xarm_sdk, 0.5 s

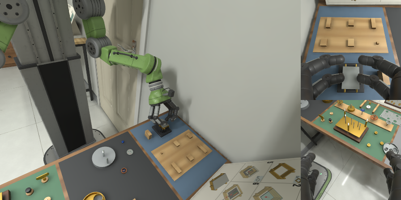R 255 -445 139, 61 28 -74, 46 -89 5, 126, tips 18 -74 147, 18 74 147, -18 74 147, -18 -74 147. L 516 242 59, 64 -7 -77, -11 -99 0, 21, tips 18 19 131, 18 -18 131, -18 -18 130, -18 19 130. Base. Camera 769 -153 527, -54 58 -61, 66 74 12
right.set_servo_cartesian([255.0, -444.9, 139.0, 176.2, -42.4, 30.2])
right.set_gripper_position(850)
right.move_thumb(18.4, -73.8, 146.7)
right.move_index(18.4, 73.6, 146.7)
right.move_middle(-18.4, 73.6, 146.7)
right.move_ring(-18.4, -73.7, 146.7)
left.set_servo_cartesian([516.3, 242.5, 59.4, -179.9, -39.8, -6.2])
left.set_gripper_position(141)
left.move_thumb(18.4, 19.0, 130.9)
left.move_index(18.4, -18.0, 130.6)
left.move_middle(-18.4, -18.5, 130.5)
left.move_ring(-18.4, 18.5, 130.4)
base.move(0.0, 0.0, 0.0)

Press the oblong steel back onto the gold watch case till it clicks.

right.set_servo_cartesian([255.0, -445.0, 138.9, 176.2, -42.3, 30.2])
left.set_servo_cartesian([516.0, 242.2, 54.3, -179.9, -39.7, -5.5])
left.set_gripper_position(142)
left.move_thumb(18.4, 18.9, 130.9)
left.move_index(18.4, -18.2, 130.8)
left.move_middle(-18.4, -18.7, 130.9)
left.move_ring(-18.4, 18.0, 130.8)
